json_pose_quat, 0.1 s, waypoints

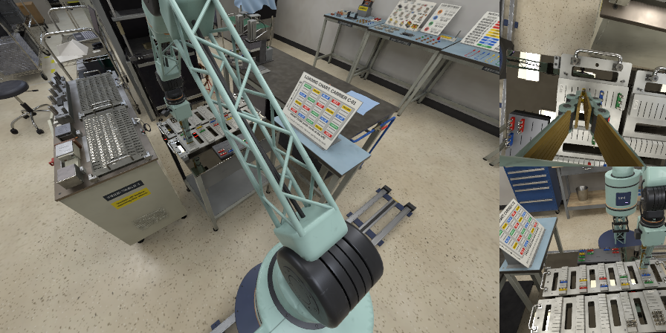R 908 2 70, 0 0 -100, 100 7 0, 7. Camera 43 167 795, 53 -36 -77, -56 -83 0
{"arm": {"position": [0.908, 0.002, 0.070], "rotation": [0.001, 0.683, 0.731, 0.000], "gripper": 0.007}}

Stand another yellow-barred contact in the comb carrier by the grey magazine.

{"arm": {"position": [0.909, 0.002, 0.071], "rotation": [0.001, 0.683, 0.730, 0.000], "gripper": 0.013}}
